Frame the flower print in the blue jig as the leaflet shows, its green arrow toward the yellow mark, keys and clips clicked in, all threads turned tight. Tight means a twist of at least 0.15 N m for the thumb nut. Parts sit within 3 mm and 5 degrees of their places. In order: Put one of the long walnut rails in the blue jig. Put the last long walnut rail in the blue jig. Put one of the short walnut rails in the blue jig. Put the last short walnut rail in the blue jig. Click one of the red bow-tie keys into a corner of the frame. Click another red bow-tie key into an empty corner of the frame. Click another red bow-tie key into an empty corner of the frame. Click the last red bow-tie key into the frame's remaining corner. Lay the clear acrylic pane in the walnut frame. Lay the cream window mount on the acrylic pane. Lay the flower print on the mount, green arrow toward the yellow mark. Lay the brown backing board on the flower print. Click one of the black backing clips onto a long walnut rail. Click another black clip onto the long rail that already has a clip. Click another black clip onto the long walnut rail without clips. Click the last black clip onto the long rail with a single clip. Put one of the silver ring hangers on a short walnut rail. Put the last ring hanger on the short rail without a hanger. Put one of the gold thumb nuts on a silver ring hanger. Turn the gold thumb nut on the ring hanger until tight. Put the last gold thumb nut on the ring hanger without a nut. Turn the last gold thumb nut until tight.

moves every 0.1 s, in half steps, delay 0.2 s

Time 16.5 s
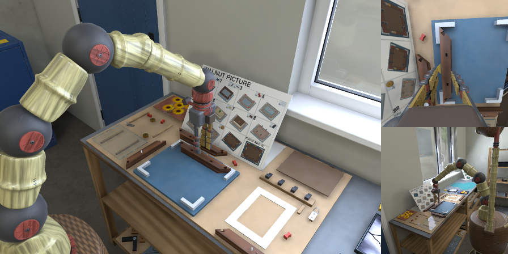C535 R509681475499600501433500426037e443560411

R492498586500496500503
R494498560501498498503
R494498538503498499503
R496506516
R498510504
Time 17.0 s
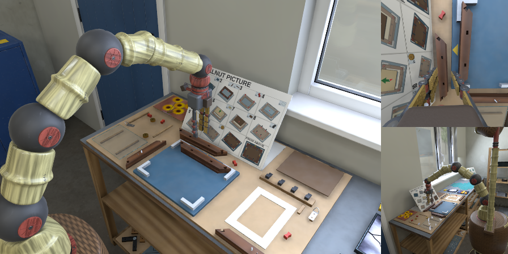C535 R508680497499600499435499424040e445568423

R501510498
hold
R500500496500500500500
hold
hold
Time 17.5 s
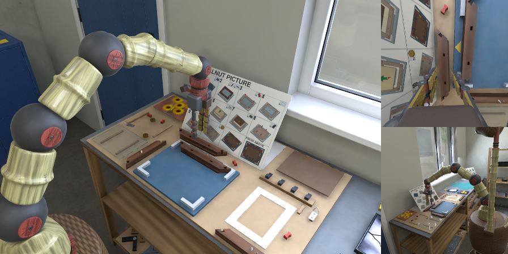C535 R507683498499600500436499423040e446570425

R501496498
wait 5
R501520498
R505542498
R504544497
R503526499
R499510497501500498500
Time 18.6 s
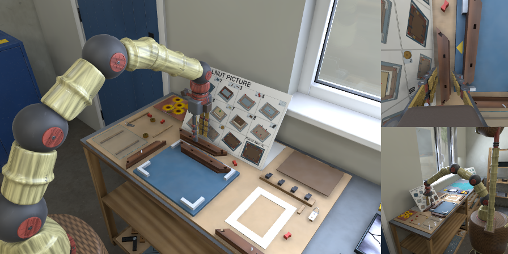C535 R508689499499600499436499423040e447572426

R499506497501500498483
R499502497
R499502497
hold
hold
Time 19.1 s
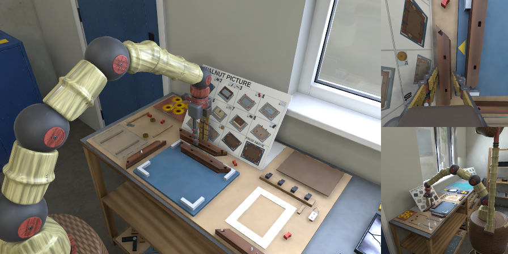C535 R508692499500600500436499423037e448574427

hold
hold
hold
R501470498500500500490
R500444496500498500500
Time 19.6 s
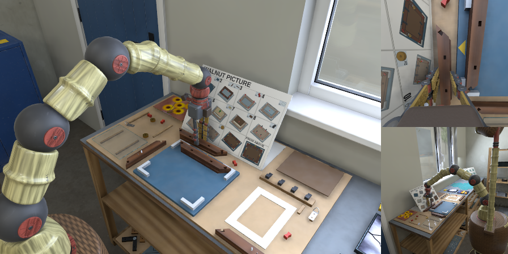C535 R508693499500600500436499423029e448574427

R494432486500482500500
R486442470500462500500
R482464457500442500500
R479486449500430500500
R476498447499424502500
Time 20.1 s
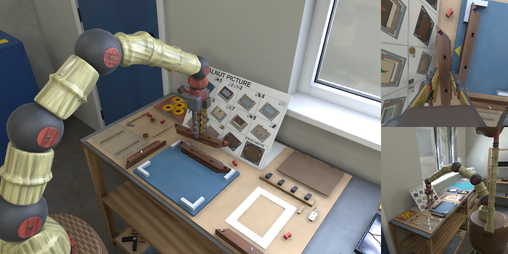C535 R506680495500600500452500412029e444567423

R476498447498422499500
R476496445498422499500
R476496445500422500500
R476496445499422502500
R476496447500422500500
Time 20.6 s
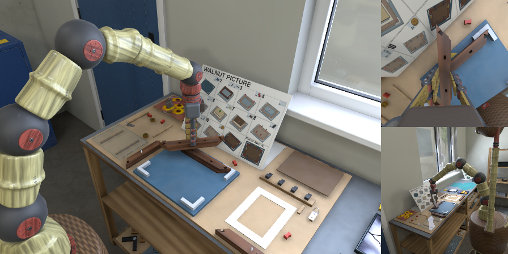C535 R500680481500600500521500402029e438559413

R476496447500422500500
R476496447498422499500
R476496445498424499500
R475498444500424500500
R474496446500422500500
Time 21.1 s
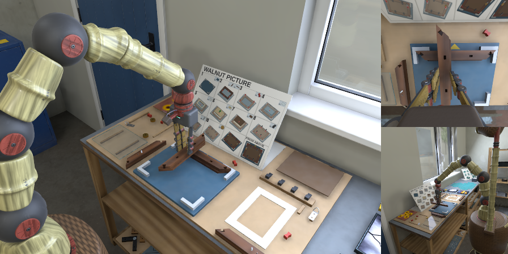C535 R493680467501600501581500441029e432553404

R476496447498422499500
R476496447497422501500
R476498447499422502500
R476496447500422500500
R476496447500424500500
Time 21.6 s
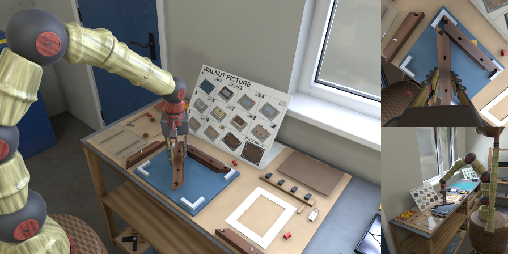C535 R486680453500600501600500509029e426549395

R478496451498430499500
R483498460498440499500
R486498470500456500500
R490500477500470500500
R494504486500482500500
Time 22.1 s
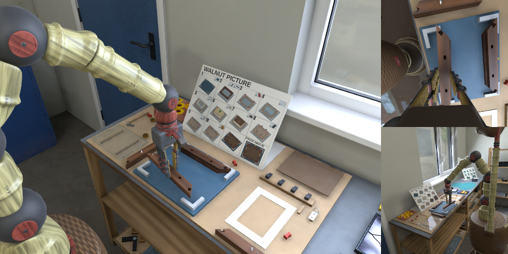C535 R481680441500600501575500566029e420545387

R496508494
R498508499
R500504500
hold
hold
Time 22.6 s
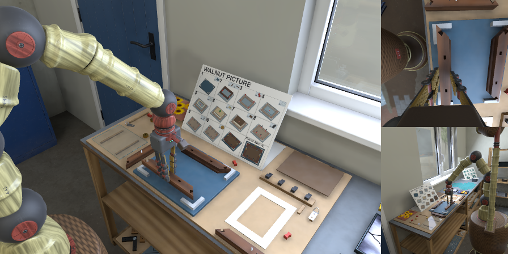C535 R480682439499600501567500574029e419545386

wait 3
R499500497
R498504499501500503500
R496506500502498505500
R496508500504498506500
R497508501
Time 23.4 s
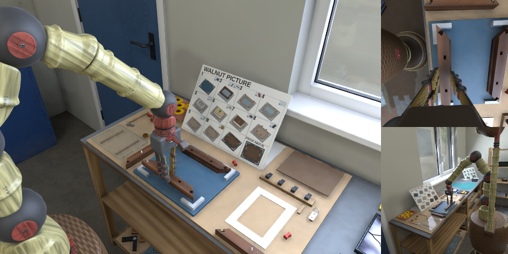C535 R480683439499600501567500574029e420546386

R498508499
R499508497
R501506494
R504504493
R503504495499500497500
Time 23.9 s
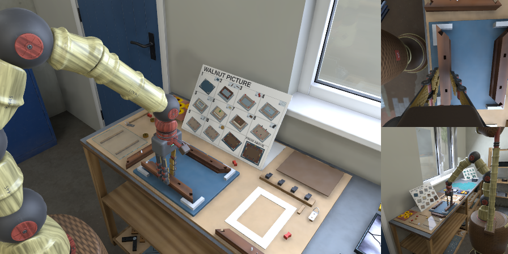C535 R479686439496600503567501574029e422547387

R499506497497500496500
R496506498496500495500
R496506498496500495500
R496504498
R497502496
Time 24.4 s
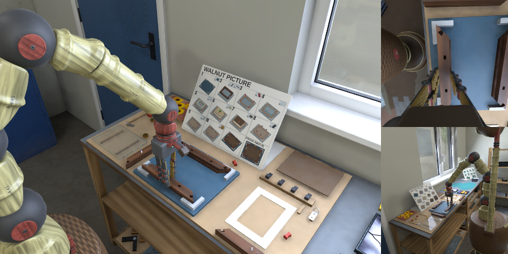C535 R479689439498600501567501574029e423547389

hold
hold
R499500497500500500510
R499500497500500500508
hold
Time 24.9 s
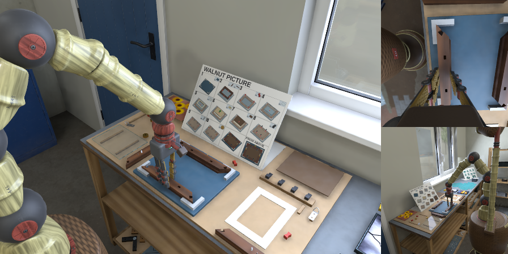C535 R479689439500600500567500574029e422547389

hold
hold
hold
R501482498
R501456498
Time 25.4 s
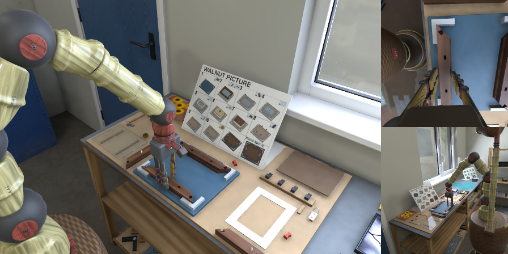C535 R479690439500600500567501574037e422548389

R510444489500516500509
R524456470500540500500
R539476455500560500500
R550488447499570502500
R553496444499576502500
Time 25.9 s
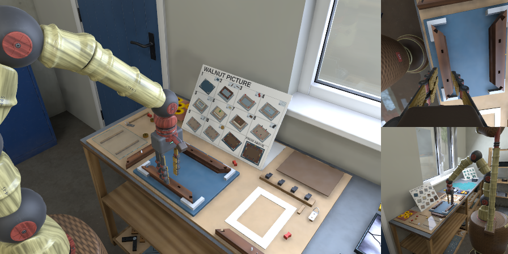C535 R482681435500600500580500560040e419545385

R552500443500578500500
R550498442498578499500
R550498442498576499500
R551498445498576499500
R551498445498578499500
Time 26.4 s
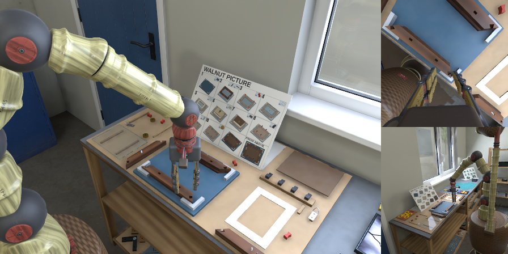C535 R497680420499600500600501493046e424546381

R551496445498578499500
R550498442498576499500
R552498443498576499500
R551498445498578499500
R550496447498578499500
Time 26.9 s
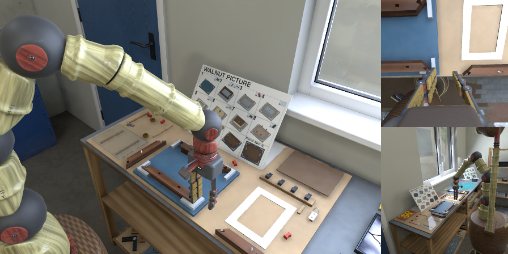C535 R511680405498600501570502429046e432547378

R548498446498578499500
R549496444498578499500
R549496444498576499500
R548496446498576499500
R548498446498578499500
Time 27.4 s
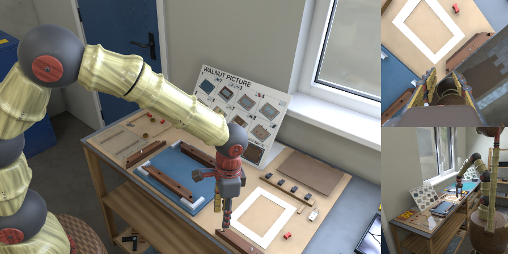C535 R525680391498600501505501400046e441550374

R546498450498574499500
R542496454499564497500
R532498465499550497500
R519502476498534499500
R509508487498520499500
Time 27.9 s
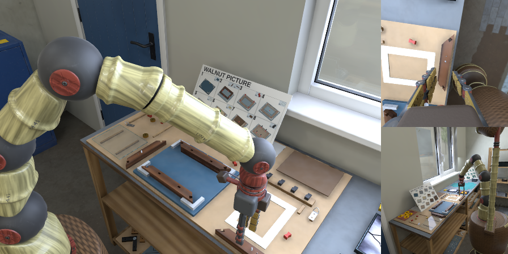C535 R538681377499600501443500418046e449554370

R503512495
R498512499
R497508501
hold
hold
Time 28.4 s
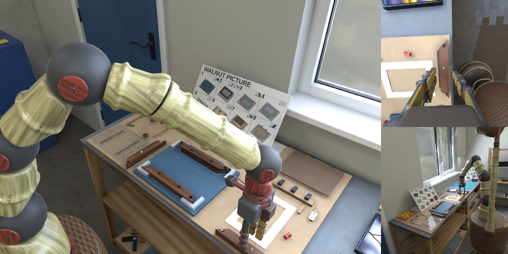C535 R540684375499600501433500426046e453556369

hold
hold
hold
R496496500
hold
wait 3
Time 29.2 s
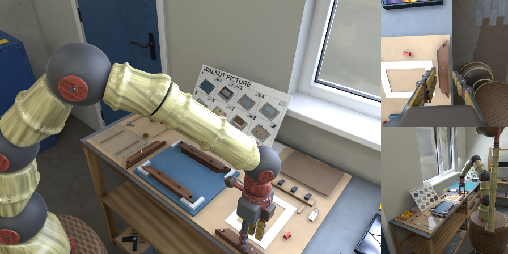C535 R540684375499600500433500426046e453556369

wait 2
R497518505
R496538507498502499500
R496540507
R498524504
R496512500
R496506498500500500477
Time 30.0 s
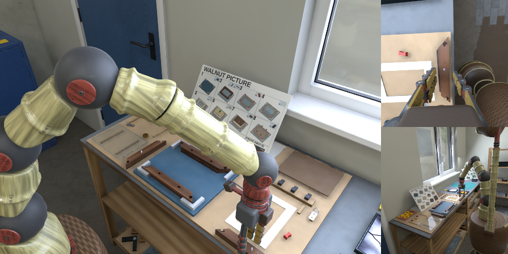C535 R540691376499600500432499426046e456558370

R498502499
hold
R497498501
hold
hold
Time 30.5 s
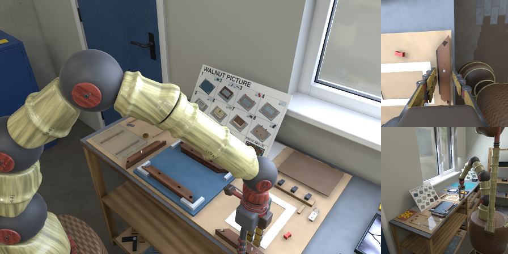C535 R540693376499600500432499426042e457560370

hold
hold
hold
R498470499500500500490
R496444503500498500500
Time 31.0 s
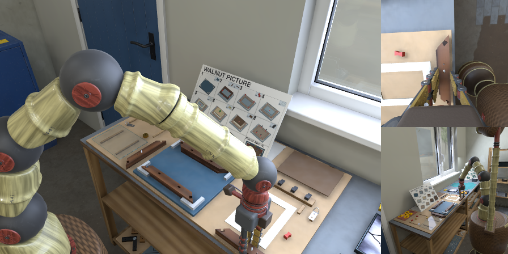C535 R540694376499600500432499426029e457560370

R490430520501484498500
R479438541500468500500
R471458570500448500500
R464484592499432502500
R460498601499426502500
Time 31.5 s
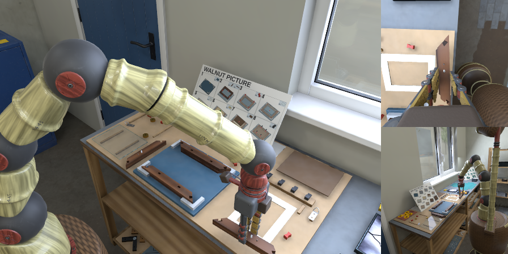C535 R538682380500600500442500419029e450554371

R459498602502424501500
R458496600502424501500
R456496599502424501500
R458496600502424501500
R459496598502424501500
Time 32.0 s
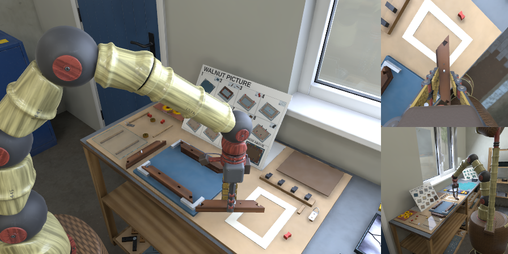C535 R528680406500600499505499400029e444552381

R462496591502432501500
R467498577502442501500
R476500555502458501500
R484504535503472499500
R492508516503486499500
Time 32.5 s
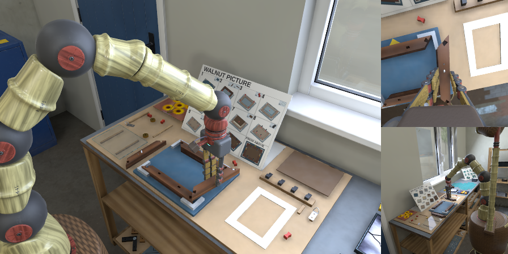C535 R518680431500600498564499423029e441553390

R496512503502496501500
R498510499
R500504500
R498500499
hold
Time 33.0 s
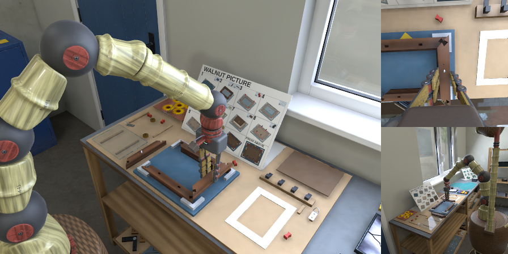C535 R516683436500600500574500433029e441554392

hold
hold
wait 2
R501496498
hold
hold
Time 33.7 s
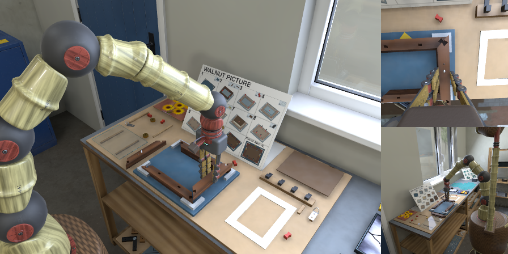C535 R516683436500600500574500432029e442554392

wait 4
R496500498
R496504500
R496506500498498499500
R496506500
R496506500
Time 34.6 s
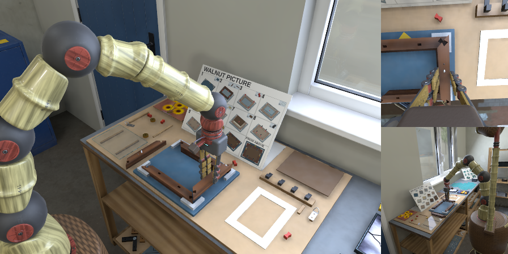C535 R516684436500600500574500432029e442554392

R496504500
R495502502
R495502502
R497504501
R498506499
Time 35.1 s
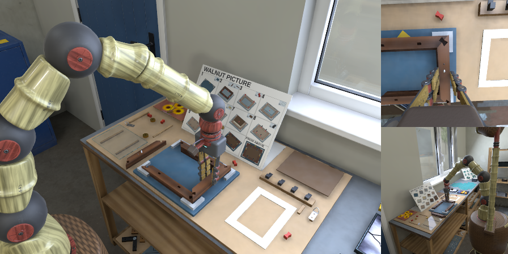C535 R515686436500600499574499433029e442555393

R499506497
R499504497
R498504499
R498506499
R498506499
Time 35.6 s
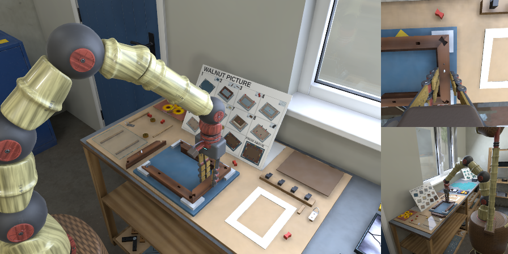C535 R515689436500600499574499433029e443556394

R498504499
R498500499
R498498499
hold
hold
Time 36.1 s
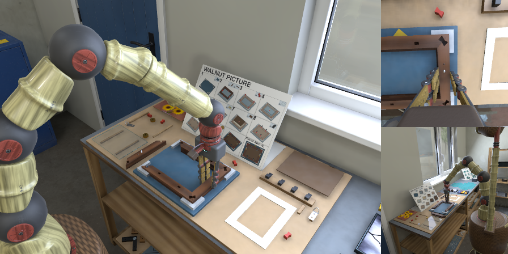C535 R515691436500600499574499433029e444556394

R498498499500500500510
R498498499500500500508
hold
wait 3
R498490499
R498466499
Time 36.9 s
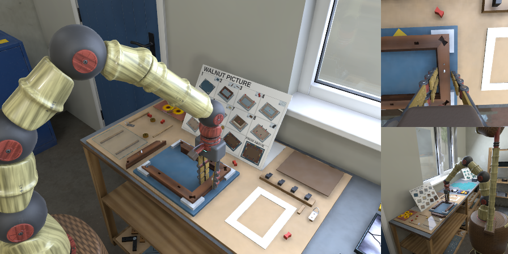C535 R515691436500600499574499433037e444556394

R495444502500494500509
R479444514500474500500
R462460526500450500500
R450480535500434500500
R445492537500426500500
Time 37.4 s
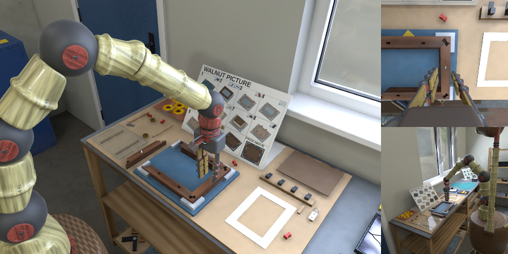C535 R514682437500600499580500439037e440553392

R442498538500422500500
R444498539500422500500
R444496539502422501500
R442498538501424503500
R442496538501424503500
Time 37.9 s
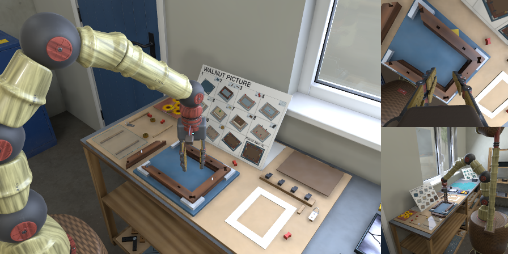C535 R500680448501600499600499503046e431550394

R444496539502422501500
R445496537502422501500
R445498537500422500500
R444498539500422500500
R444496539501424503500
